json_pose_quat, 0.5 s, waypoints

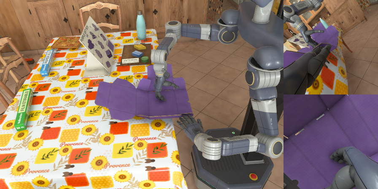R 417 -27 808, -64 -14 -76, 74 17 -65, 86, tips 15 -4 125, 21 96 125, 4 98 125, -12 98 122, -28 98 106. L 342 239 745, 9 -39 -92, -19 90 -40, 28, tips 55 -104 74, 27 -144 97, 4 -150 105, -17 -142 101, -40 -123 85. Base. Camera 536 952 1593, 3 -78 -62, -100 3 -8
{"right": {"position": [0.417, -0.027, 0.808], "rotation": [0.218, -0.586, -0.732, 0.272], "gripper": 0.086, "thumb": [0.015, -0.004, 0.125], "index": [0.021, 0.096, 0.125], "middle": [0.004, 0.098, 0.125], "ring": [-0.012, 0.098, 0.122], "little": [-0.028, 0.098, 0.106]}, "left": {"position": [0.342, 0.239, 0.745], "rotation": [0.023, -0.104, 0.974, -0.201], "gripper": 0.028, "thumb": [0.055, -0.104, 0.074], "index": [0.027, -0.144, 0.097], "middle": [0.004, -0.150, 0.105], "ring": [-0.017, -0.142, 0.101], "little": [-0.040, -0.123, 0.085]}, "base": [0.000, 0.000, 0.000]}

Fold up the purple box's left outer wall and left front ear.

{"right": {"position": [0.411, -0.030, 0.794], "rotation": [0.233, -0.578, -0.725, 0.294], "gripper": 0.096, "index": [0.025, 0.117, 0.119], "middle": [0.001, 0.112, 0.125], "little": [-0.028, 0.099, 0.105]}, "left": {"position": [0.339, 0.174, 0.759], "rotation": [0.012, -0.110, 0.987, -0.113], "gripper": 0.029, "thumb": [0.056, -0.103, 0.075], "middle": [0.004, -0.153, 0.102], "ring": [-0.018, -0.147, 0.095]}}
